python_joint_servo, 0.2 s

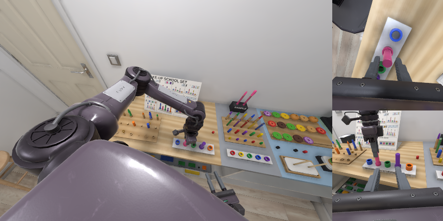R joints 23 62 -113 113 55 10 -144, 302 -104 143, 71 67 -22, 69 -73 0, 33. L joints 76 25 -109 93 -66 -13 108, 418 83 92, -1 0 -100, 76 66 -1, 34. Torso joints 887. Base. Head 34 53. Camera 117 40 770, 50 34 -80, 55 -83 0
right.servo_j([0.406, 1.089, -1.976, 1.969, 0.962, 0.166, -2.515])
right.gripper.move(0.033)
left.servo_j([1.333, 0.431, -1.910, 1.622, -1.144, -0.232, 1.892])
left.gripper.move(0.034)
torso.move(0.887)
base.move(0.000, 0.000, 0.000)
head.move(0.587, 0.921)

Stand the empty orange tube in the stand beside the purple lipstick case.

left.servo_j([1.367, 0.466, -1.883, 1.681, -1.190, -0.217, 1.915])
